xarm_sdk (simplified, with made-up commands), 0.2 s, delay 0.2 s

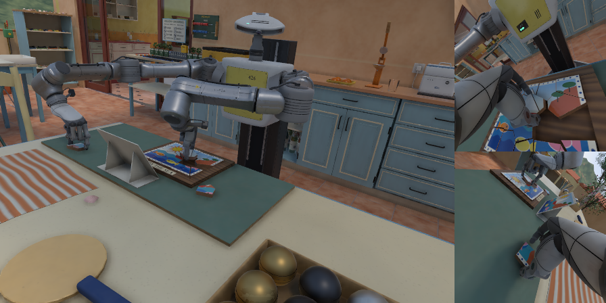R 746 -303 31, 0 2 -100, -12 99 2, 41, tips 12 11 134, 16 90 136, 7 47 80, -11 43 71. L 539 56 50, -14 -7 -99, 86 49 -15, 33, tips 13 -14 134, 16 -78 136, 7 -48 68, -11 -46 61. Base. Camera 1250 690 444, -77 -52 -37, -58 81 8
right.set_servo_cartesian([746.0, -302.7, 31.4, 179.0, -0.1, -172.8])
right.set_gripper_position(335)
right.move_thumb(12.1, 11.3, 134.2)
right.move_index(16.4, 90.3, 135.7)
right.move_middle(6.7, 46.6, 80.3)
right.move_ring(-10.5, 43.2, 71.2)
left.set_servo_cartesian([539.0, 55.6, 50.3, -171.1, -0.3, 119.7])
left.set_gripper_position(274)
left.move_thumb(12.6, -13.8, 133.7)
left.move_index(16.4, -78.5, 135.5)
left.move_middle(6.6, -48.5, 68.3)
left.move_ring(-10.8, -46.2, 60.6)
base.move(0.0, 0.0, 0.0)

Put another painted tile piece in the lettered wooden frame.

right.set_servo_cartesian([745.6, -302.8, 26.4, 179.0, -0.1, -172.8])
right.set_gripper_position(336)
right.move_thumb(12.6, 11.4, 134.4)
right.move_index(16.5, 90.5, 135.7)
right.move_middle(6.6, 46.6, 80.4)
right.move_ring(-10.5, 43.2, 71.3)
left.set_servo_cartesian([538.9, 55.5, 40.7, -171.1, -0.2, 119.7])
left.set_gripper_position(152)
left.move_thumb(11.6, -22.7, 132.8)
left.move_index(17.1, -69.9, 133.6)
left.move_middle(6.7, -48.2, 68.9)
left.move_ring(-10.8, -45.5, 60.7)
